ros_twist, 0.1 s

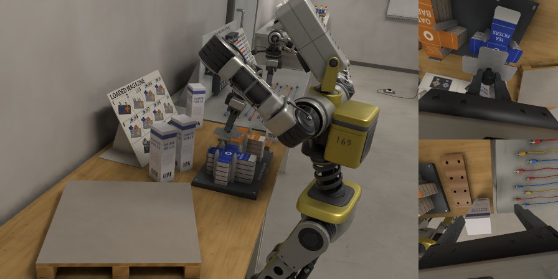R 409 -429 243, 0 0 -100, 40 -92 0, 110. L 335 66 207, 25 7 -96, -26 97 0, 25. Base. Camera -298 1323 771, 45 -80 -40, -85 -52 9

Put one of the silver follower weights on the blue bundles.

right_twist: {linear: {x: 0.000, y: 0.000, z: 0.000}, angular: {x: 0.00, y: 0.00, z: 0.00}}
right_gripper: {position: 0.110}
left_twist: {linear: {x: -0.024, y: 0.017, z: -0.087}, angular: {x: 0.00, y: 0.00, z: 0.00}}
left_gripper: {position: 0.011}
cmd_vel: {linear: {x: 0.000, y: 0.000}, angular: {z: 0.00}}
